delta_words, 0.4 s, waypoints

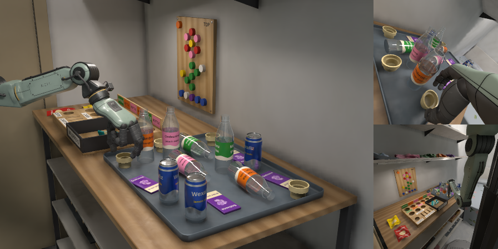R -198 461 1177, 0 100 0, 86 0 -51, 65, tips 20 15 148, 30 99 150, 8 99 150, -13 48 80. Base. Camera 523, 0 31 95, 100 0 0

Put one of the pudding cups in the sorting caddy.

R right 1 down 21 close 15t500507500i500491500m500491500r500500500
